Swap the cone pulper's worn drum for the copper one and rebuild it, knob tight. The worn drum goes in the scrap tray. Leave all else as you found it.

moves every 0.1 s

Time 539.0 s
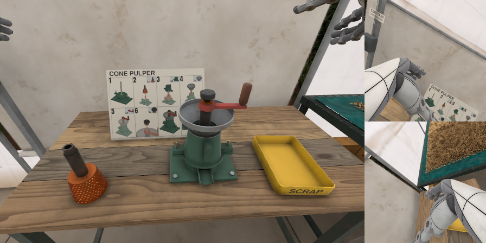C535 R578505360479543588592539503103t509490633i525612635m507613635r489613631e626493260 L402509348573545552557501418104t509510633i525388635m506387635r489387631e352558254 E482535

R500499499 L500499499
Rt500498500i500503499m500501500
Rt499491496i500512494m500507496r500503498
R501499498t498481490i500521487m500513491r500512493
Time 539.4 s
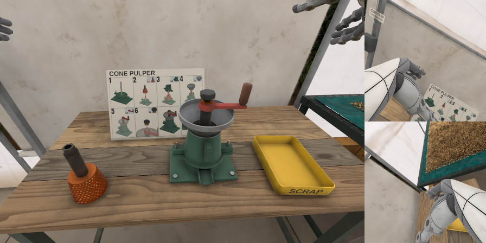C535 R578505360479543588592539503103t508487632i525616634m507615635r489614631e626493260 L402509348573545551557501418104t509510633i525388635m506387635r489387631e352558254 E482535

Rt498477486i500524482m500520485r500522486
Rt498480487i500519482m500520484r500522484
Rt499488491i500511488m500513489r500518484
Rm500510491
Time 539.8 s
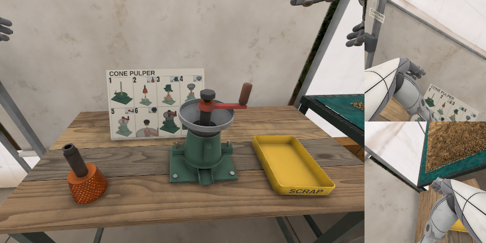C535 R578505360479543588592539503103t506463617i525641614m507637617r489638613e626493260 L402509348573545551557501418104t509510633i525388635m506387635r489387631e352558254 E482535

Rt500498497
Rm500503497
Lt500502500i500498499m500499500
Lt499509497i500488495m500493497r500497499
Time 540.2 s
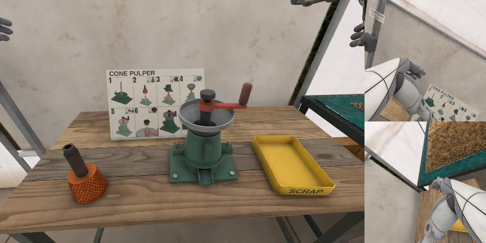C535 R578505360479543588592539503103t506461615i525642612m507642612r488643608e626493260 L402509348573545551557501418104t509511632i525387634m506387635r489387631e352558254 E482535

Lt498519490i500479487m500484490r500492495
Lt497524485i500475480m500476483r500482488
Lt498519486i500482482m500478482r500475481
Lt499511491m500488489r500483486
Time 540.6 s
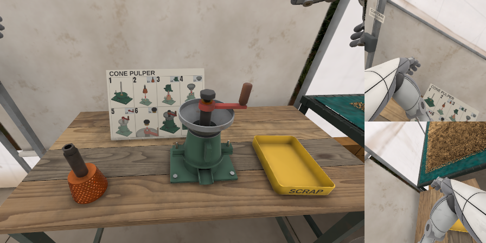C535 R578505360479543588592539503103t506461615i525642612m507642612r488643608e626493260 L402509348573545551557501418104t506536617i525360614m507361617r489364616e352558254 E482535

Lm500494493
Lt500502498m500497497r500495495
hold
R500498498 L500498498i500499500
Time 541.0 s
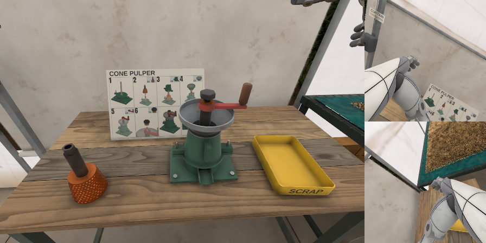C535 R578505360479543588592539503103t506461615i525642612m507642612r488643608e626493260 L402509348573545551557501418104t506539615i525358612m507357613r488358609e352558254 E482535

R500494498e499493501 L500494498e500495501
R500488499e499487501 L500487498e500489501
R501482499e499481501 L501481499e500483501
R501477498e499478501 L501477499e501479501
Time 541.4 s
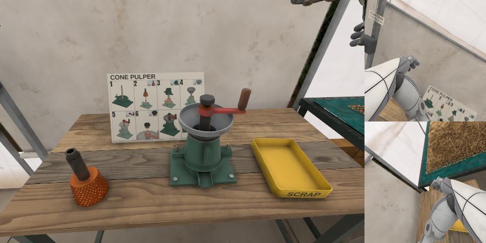C535 R578504360479543588592539503103t506461615i525642612m507642612r488643608e626494260 L402508348573545552557501418104t506539615i525357612m507357613r488357609e352559254 E482535

R501472498e498475500 L500473499e501475502
R500473498e498475500 L500474498e501476502
R500475499e498476501 L500475498e501477501
R500477499e499477501 L500476499e500478501
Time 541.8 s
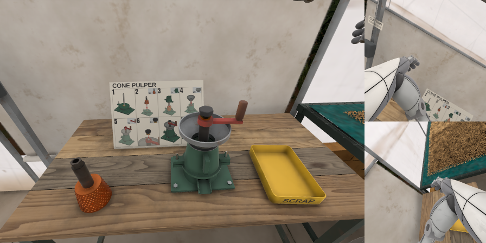C535 R578503360479543588592539503103t506461615i525642612m507642612r488643608e625494260 L402507348573545551557501418104t506539615i525357612m507357613r488357609e352558255 E482535

R500477499e499477501 L500477499e500478501
R500479498e499478501 L501479499e500480501
R501478498e499478500 L501478498e500480501
R501479498e499479501 L500479498e500481501
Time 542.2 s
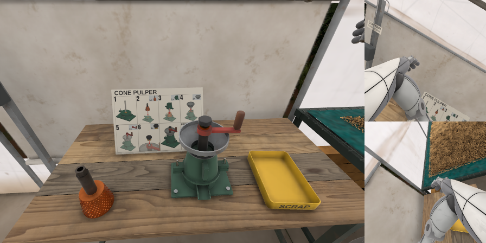C535 R578503360479543588592539503103t506461615i525642612m507642612r488643608e625492260 L402507348573545551557501418104t506539615i525357612m507357613r488357609e352557255 E482535

R500480498e499479501 L500479498e500481501
R500480499e499479501 L500479499e500481501
R500480499e499479501 L500480499e500481501
R501480498e499479501 L500480499e500481501
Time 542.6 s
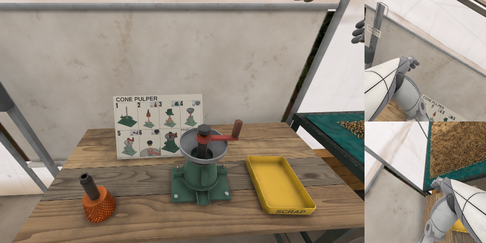C535 R578503360479543588592539503103t506461615i525642612m507642612r488643608e625493260 L402507348573545551557501418104t506539615i525357612m507357613r488357609e352558255 E482535

R501480498e500479501 L501480498e500481501
R501477498e499477501 L501477498e500479501
R500477498e499477501 L500477498e500479501
R500478499e499477501 L500478499e500479501
